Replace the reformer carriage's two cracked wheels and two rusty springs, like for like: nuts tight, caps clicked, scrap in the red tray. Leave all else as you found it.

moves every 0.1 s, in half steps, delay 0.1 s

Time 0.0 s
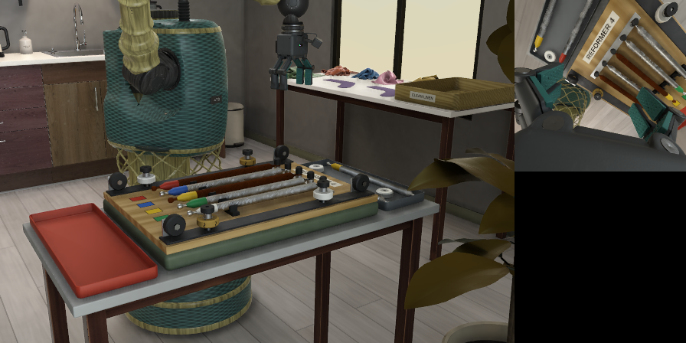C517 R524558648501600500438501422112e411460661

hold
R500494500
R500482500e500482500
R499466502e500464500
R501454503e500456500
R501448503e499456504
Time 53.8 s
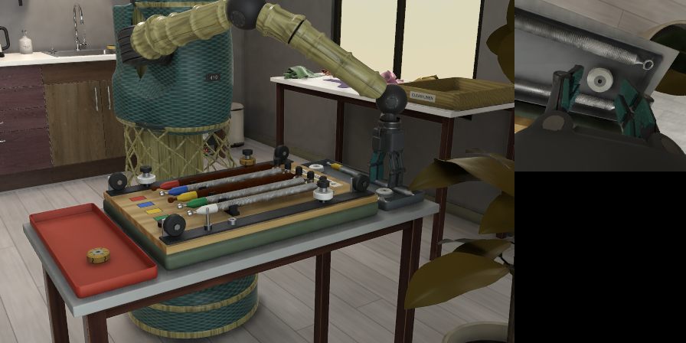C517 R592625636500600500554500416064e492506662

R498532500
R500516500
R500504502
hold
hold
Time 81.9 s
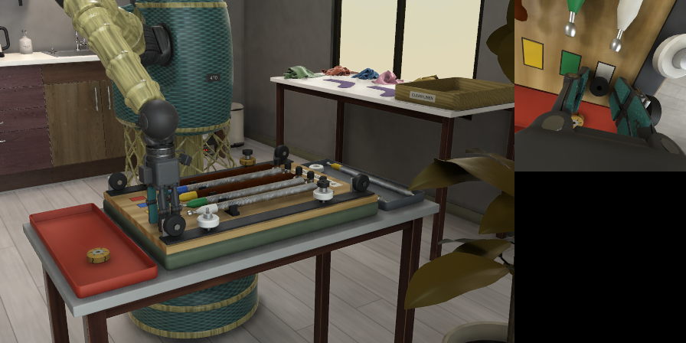C517 R446618547500600500553500416045e383491623

R502498502500500500460
hold
R500498500
hold
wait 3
R502482502
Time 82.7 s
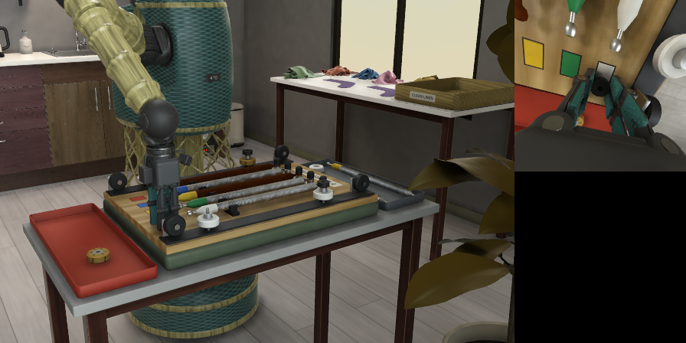C517 R446618547500600500554500416028e383491623

R502462502e487484507
R504440500e485476511
R510430499e493470513
R533436493e515476508
R557452490e540490500
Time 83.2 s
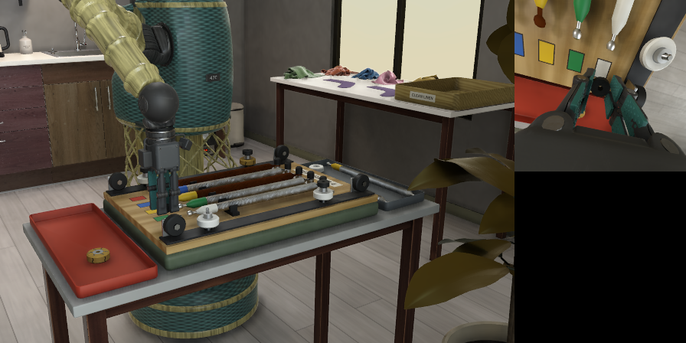C517 R447607546500600500554500416028e381486625

R576476483
R582492482
R574498483
R562500486
R541508492
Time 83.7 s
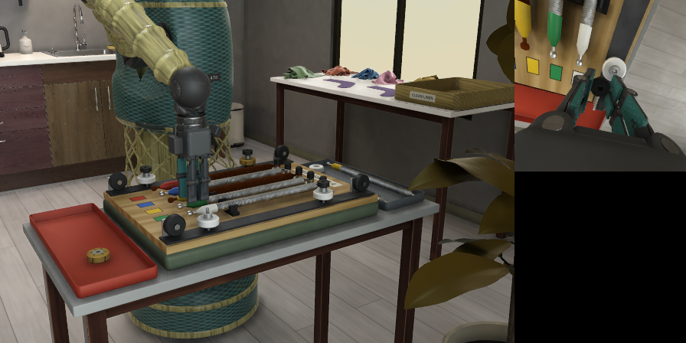C517 R465600542499600501553501416028e396487623

R522516496
R508512499
hold
hold
hold
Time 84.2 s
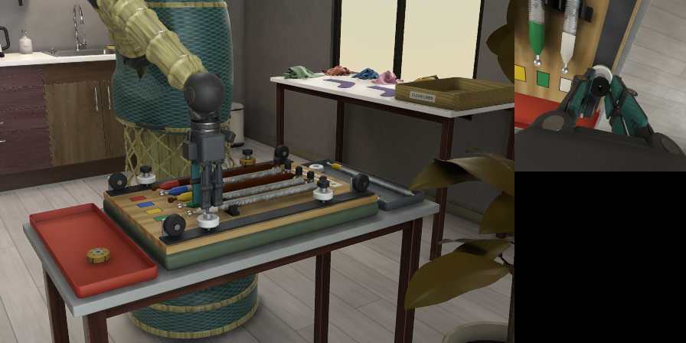C517 R471603540500600500553500416028e402491622

hold
hold
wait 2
R500500502
R498502502
R498506502
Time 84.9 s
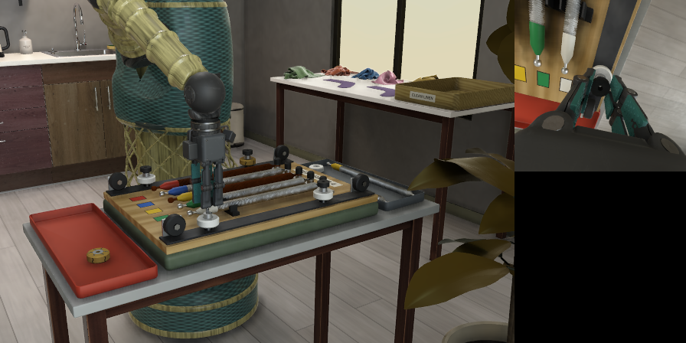C517 R471603541500600500554500416028e402490622

R500508502
R502510500
R502510500
R500510502
R500508502
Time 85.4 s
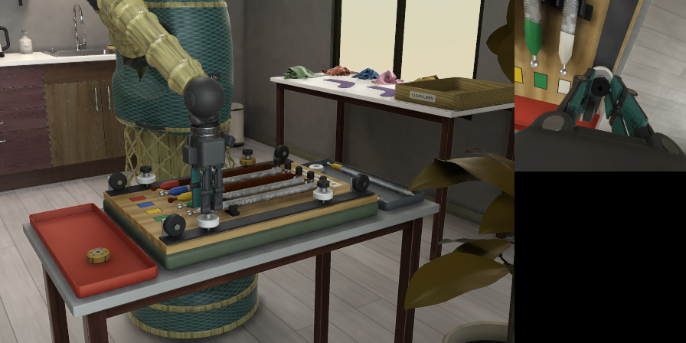C517 R471606541500600500554500416028e403492622

R502508502
R502512502
R500500500
hold
hold
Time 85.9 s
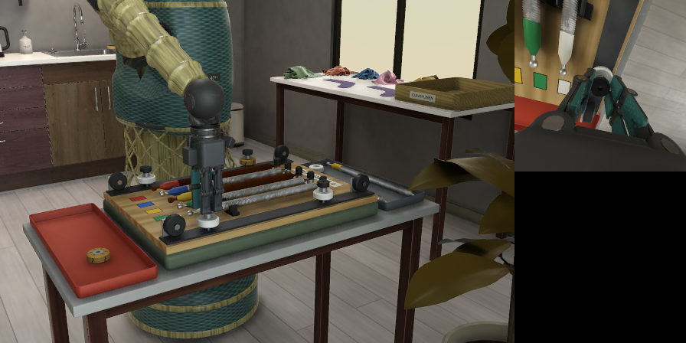C517 R471606541500600500553500416028e403492622

hold
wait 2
R502502502498542500500
R502502502498586500500
R502504502498600500500
R502504502498600500500
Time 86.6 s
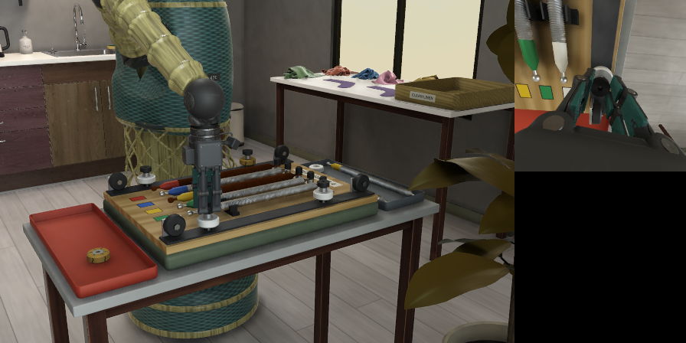C517 R471606541500600500525500403028e406490623

R500504500498602500500e535482511
R500504500498604502500
R500504500498602502500
R500504500498602502500
R500504500498602502500
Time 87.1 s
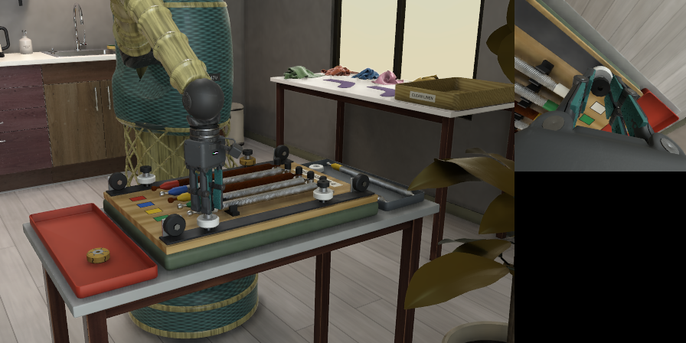C517 R471606541501600501435501424028e416485626

R500504500498602502500e547486517
R500504500498602504500
R500502500498602504500
R500502500498600504500
R500502500500602504500
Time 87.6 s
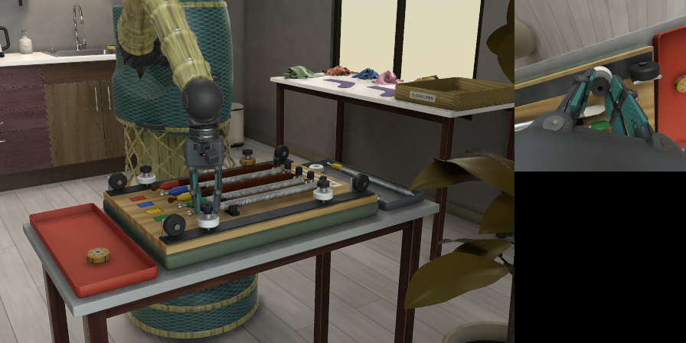C517 R471606541501600500401501510028e428481631

R498502500500602504500e553500517
R498502500500602504500
R498502500500600504500
R498502500500600504500
R498502500502600504500
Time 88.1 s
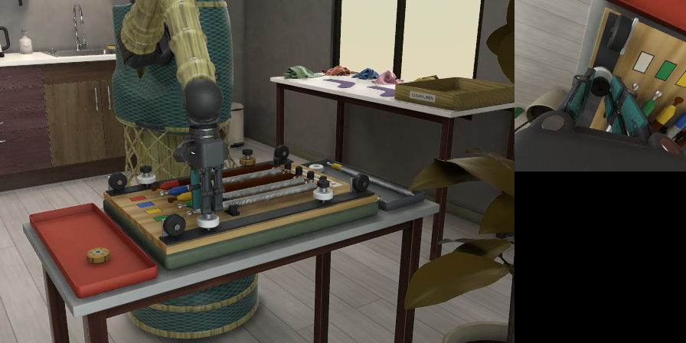C517 R472607541501600499452501588028e441480636

R498502500502602504500
R498502500502600502500
R498502500502594502500
R498502500502558502500
R498502500502520502500
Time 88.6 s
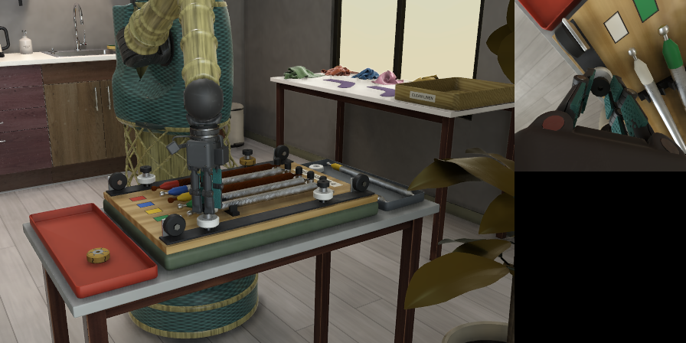C517 R472607541501600499543501591028e454483641

hold
hold
R500500500500500500500
hold
hold
hold
R500500500500500500500
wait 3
R500500500500500500514
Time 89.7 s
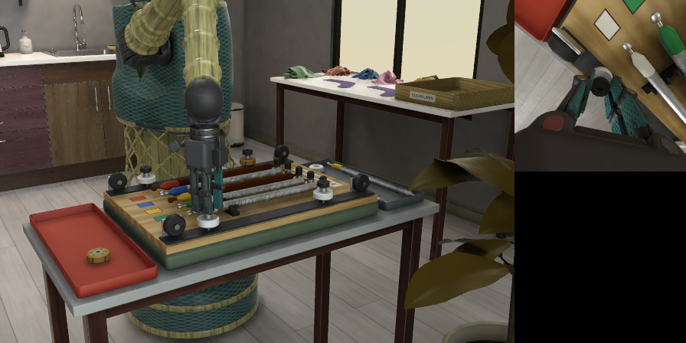C517 R472607541501600499551500586028e456484641

hold
hold
hold
hold
R500498502502470502500
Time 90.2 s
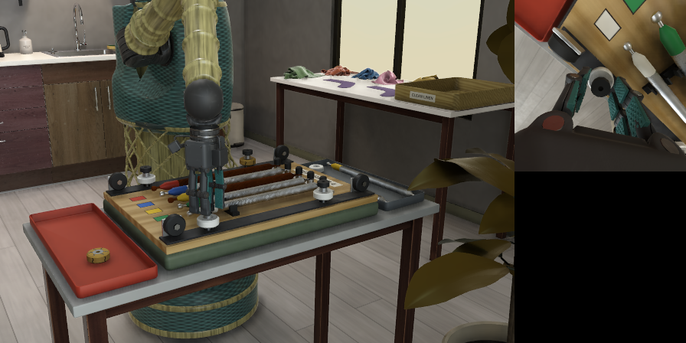C517 R472607541501600499551500586043e456484641

R498500502502426502500
R498502500502400500500
R500500500502392500500
R500498500500392500500
R502498502500394498500
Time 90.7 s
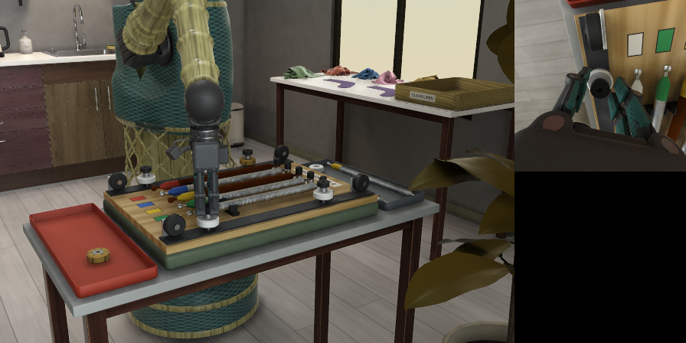C517 R471607541499600500475500597043e448482638

R502498502502392498500
R500500500502392500500
R500500500500394500500
R502498502500392500500
R500498502502394500500e442508478
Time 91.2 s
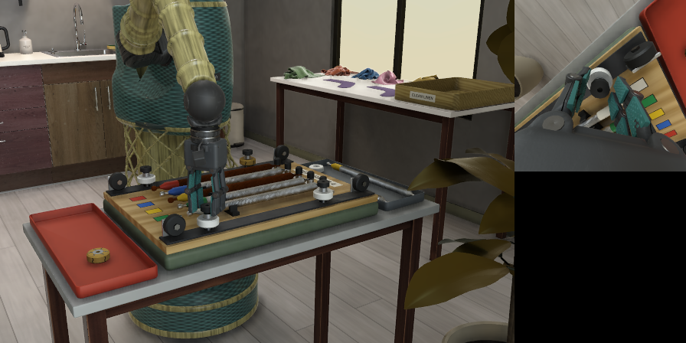C517 R471607541500600500404500529043e434481633

R500500502502392500500
R500502500502394498500
R502500500500394498500
R502498502500394498500
R500498502500392500500
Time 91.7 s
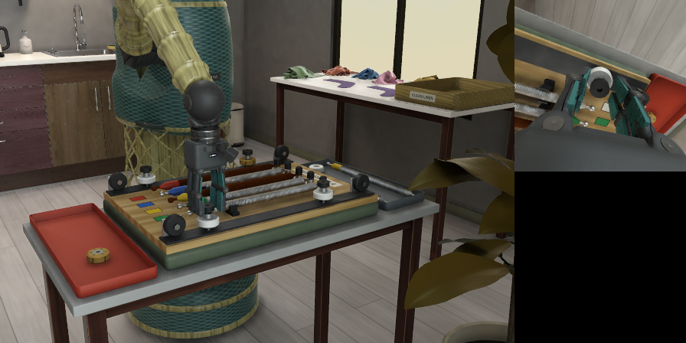C517 R471607541500600500425500433043e420484627

R500500502502392500500
R502500502502392500500
R500498500500392500500
R500498500500392498500e457524486
R502498502502394498500
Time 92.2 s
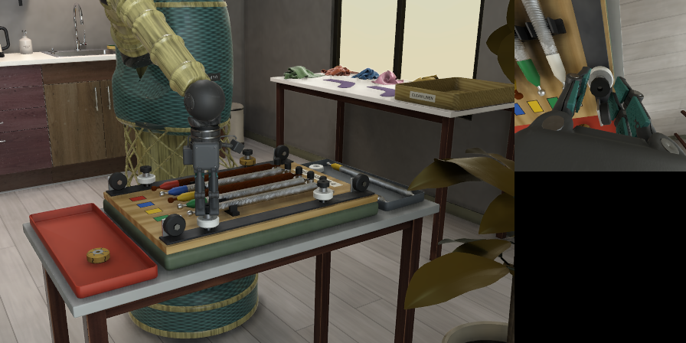C517 R471607541500600500519500402043e409489624

R500500502502394500500
R502500500500392500500
R502498502500392500500e465528489
R500498502500394500500
R500500500500392498500
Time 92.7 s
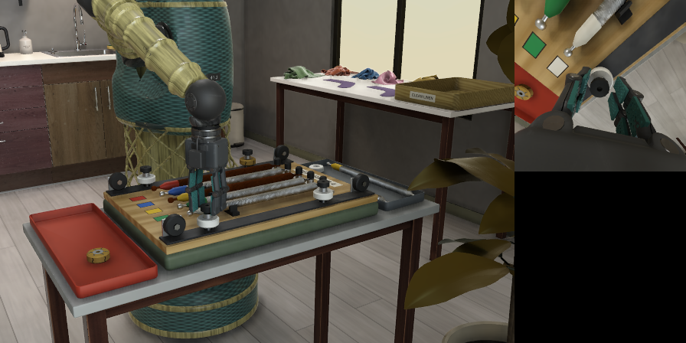C517 R471607541499600500594501465043e399495620

R502500500502392498500
R502498502502394500500
R500500502500422500500
R500498502500464500500
R500498502500492500500
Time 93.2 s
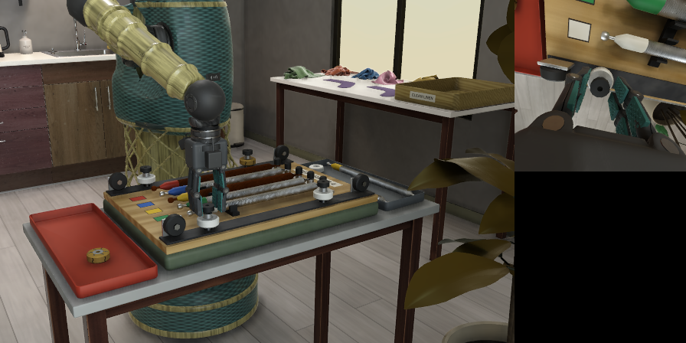C517 R471607541500600500587500549043e394501619

hold
R502498500500502500460
R500498500500500500460
R500500502500500500462
hold
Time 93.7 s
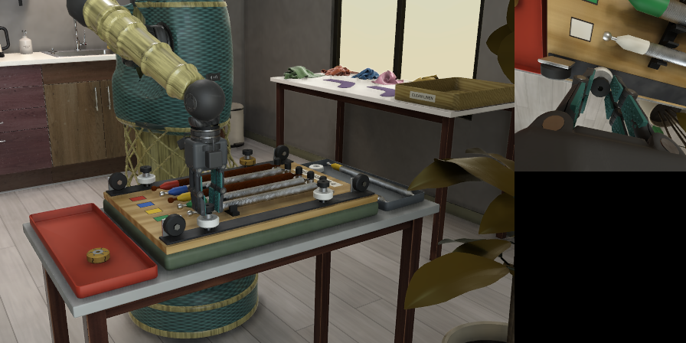C517 R471607541500600500587500550029e393501619

hold
R500500502500528500500
R500500502500574500500e510490503
R502500502498600500500
R502500502498606500500
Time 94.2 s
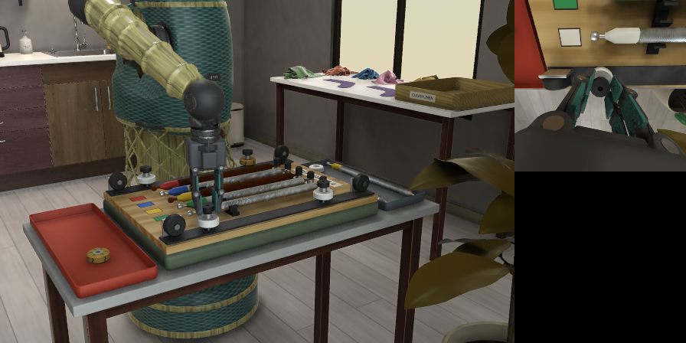C517 R471607541500600500599500516029e394500619

R502500502498608500500e521476508
R502500502498608502500
R502500502498608502500
R502500502498608502500
R502500502498608502500e531476511
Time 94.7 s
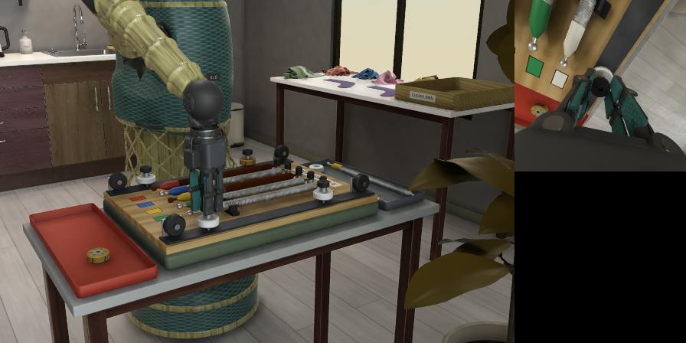C517 R471607541500600500565500424029e401494621

R502500502498608502500
R502500502500608502500
R502500502500608502500
R502500500498606502500
R502500500500606502500
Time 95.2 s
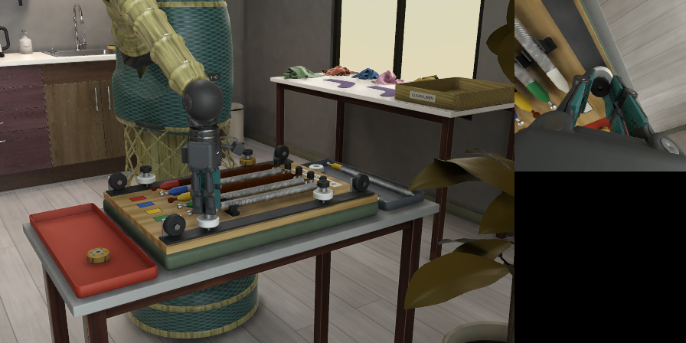C517 R471607541501600500468500405028e410487624

R502500500500608502500e545484514
R500500500500608502500
R500500500500606502500
R500500500500608504500
R500500500500608502500
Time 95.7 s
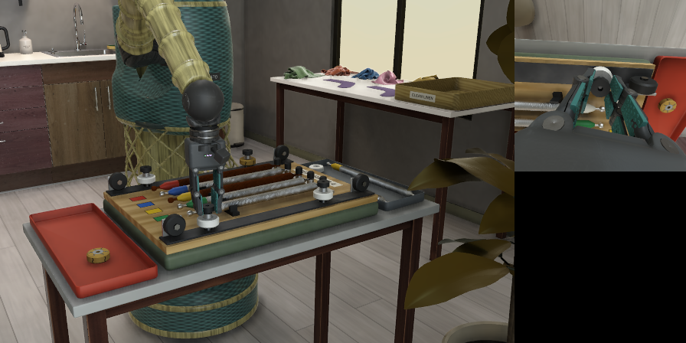C517 R471607541501600500402501478028e423482629

R500500500500608502500
R500500500500606502500
R500500500500606502500e551502517
R498500500500608502500
R498500500500608502500
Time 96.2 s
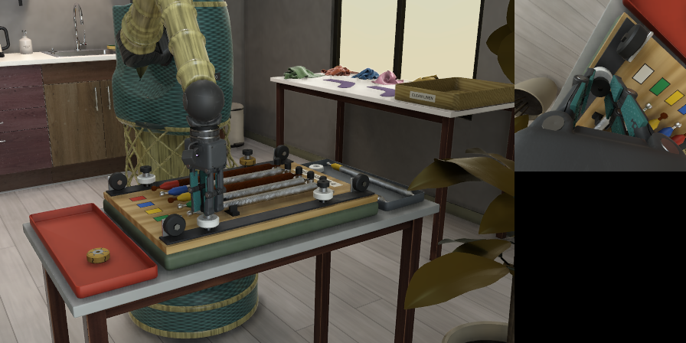C517 R472607541501600500431501572028e437481634

R498500500500608502500
R498500500500608502500
R498498500500608502500
R498498500500606502500
R498498500500578502500
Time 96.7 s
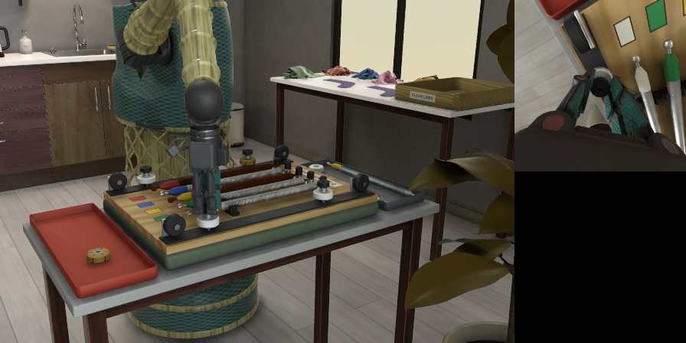C517 R472607541501600500527500596028e451483639

R498498500500536502500
hold
hold
R500498500500500500500
hold
hold
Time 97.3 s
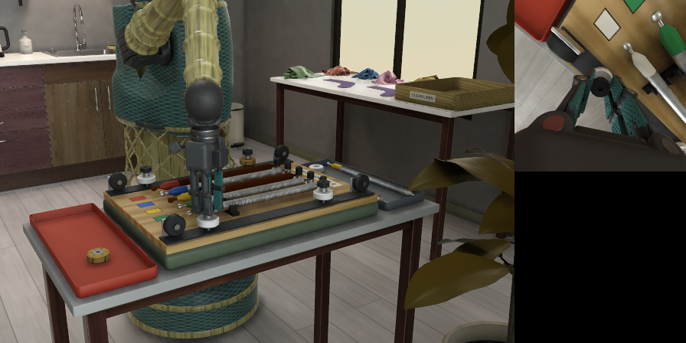C517 R472607541500600499551500586028e456484641

hold
R500498500500498500514
hold
R500500502
hold
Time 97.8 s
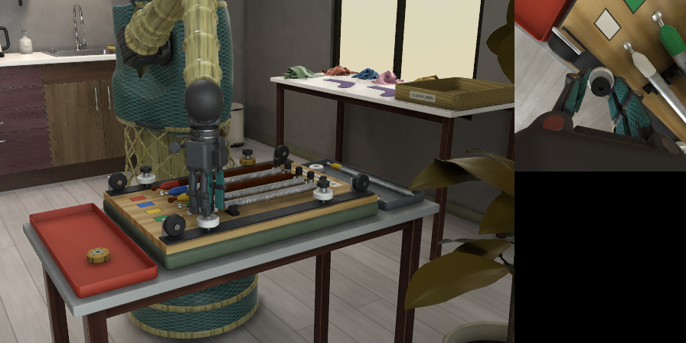C517 R472607541501600499551500586043e456484641

R500500502500494500500
R500498502502456502500
R498498502502414502500
R498500500500398500500
R500498500500394498500
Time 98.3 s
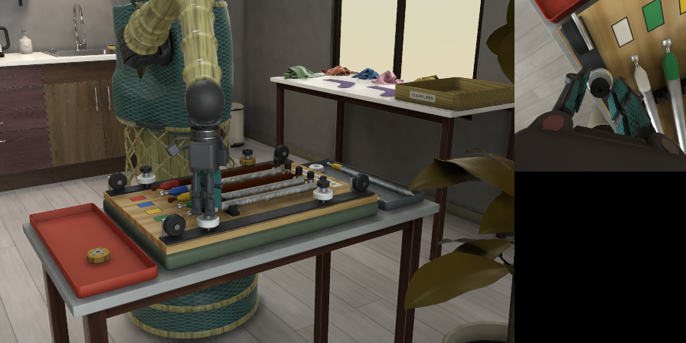C517 R471607541499600500510500600043e452483640

R500498500502392500500
R500500502502392500500
R502500502500392500500
R500498500500394498500
R500498500502394498500
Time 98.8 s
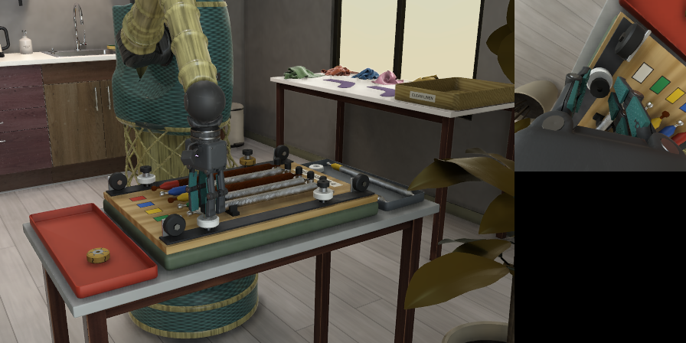C517 R471607541500600500420500560043e439481635

R500500500502394500500
R502500502500392500500
R502498502500392500500e444508480
R500498502502394500500
R500500500502394500500
